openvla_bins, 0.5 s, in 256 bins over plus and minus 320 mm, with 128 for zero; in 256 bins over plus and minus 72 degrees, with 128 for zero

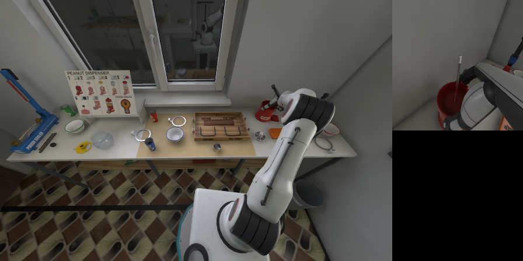R 567 -191 1017, -22 19 96, 89 -37 28, 104, tips 21 5 177, 33 130 178, 8 130 178, -14 61 79, -31 59 72. Base. Camera 1589, 0 -62 -79

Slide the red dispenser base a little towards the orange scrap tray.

128 128 128 128 128 128 203 127 118 128 128 135 128 128 135 128 128 128 128 128 128 128 128 128 128
